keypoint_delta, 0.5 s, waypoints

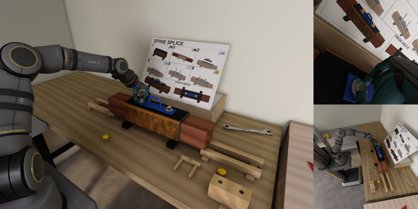R -73 396 750, 0 100 -1, 83 1 55, 5, tips 13 26 90, 15 51 91, 5 36 54. Base. Camera 1348, -1 48 88, 100 2 0

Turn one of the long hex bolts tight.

R499499502506500502496500497t501502500i500498500m500501499 B500500500
